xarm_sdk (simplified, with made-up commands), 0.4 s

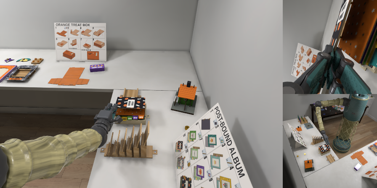R 843 -262 956, 72 67 -18, -13 -14 -98, 1. Base. Camera 525 -903 1603, 48 61 -63, 78 -63 -1
arm.set_servo_cartesian([843.3, -261.7, 956.2, -100.6, -0.8, -47.2])
arm.set_gripper_position(10)
base.move(0.0, 0.0, 0.0)

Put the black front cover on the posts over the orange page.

arm.set_servo_cartesian([843.3, -264.3, 955.2, -100.4, -0.8, -47.1])
arm.set_gripper_position(0)
